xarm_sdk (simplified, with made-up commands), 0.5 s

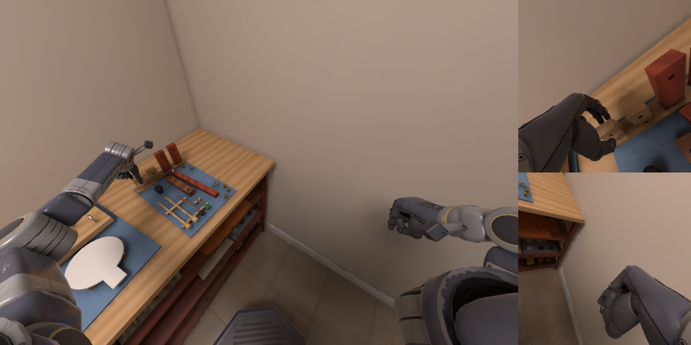R 303 -390 197, -1 0 -100, 100 1 -1, 0, tips 21 44 80, 17 48 124, 6 44 75, -10 40 66, -22 38 59. L 669 483 74, 0 0 -100, -63 -78 0, 34, tips 15 -22 124, 23 -71 126, 6 -71 125, -10 -40 67, -21 -39 60. Base. Camera 114 -7 638, 70 -6 -72, -9 -100 0
right.set_servo_cartesian([303.5, -389.7, 197.0, -179.7, 0.1, 90.3])
right.set_gripper_position(0)
right.move_thumb(21.0, 44.3, 80.4)
right.move_index(17.2, 47.8, 124.5)
right.move_middle(6.0, 43.6, 74.6)
right.move_ring(-10.1, 40.5, 66.3)
right.move_little(-22.0, 38.5, 59.5)
left.set_servo_cartesian([669.2, 483.1, 73.5, 180.0, -0.1, -39.2])
left.set_gripper_position(298)
left.move_thumb(14.9, -22.4, 124.3)
left.move_index(23.3, -71.4, 125.9)
left.move_middle(5.9, -70.8, 125.3)
left.move_ring(-9.8, -40.1, 66.5)
left.move_little(-21.2, -38.8, 60.0)
base.move(0.0, 0.0, 0.0)

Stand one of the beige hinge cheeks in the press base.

right.move_thumb(21.0, 43.8, 80.5)
right.move_index(16.9, 47.5, 124.8)
right.move_middle(5.8, 43.9, 73.8)
right.move_ring(-10.2, 39.9, 66.8)
right.move_little(-22.0, 38.5, 59.4)
left.set_servo_cartesian([669.1, 483.6, 73.3, 180.1, -0.2, -39.1])
left.set_gripper_position(184)
left.move_thumb(14.9, -29.1, 124.3)
left.move_index(23.4, -63.5, 125.0)
left.move_middle(5.9, -63.9, 125.3)
left.move_ring(-9.9, -40.1, 66.5)
left.move_little(-21.0, -38.8, 60.1)
base.move(-0.1, 0.1, 0.0)
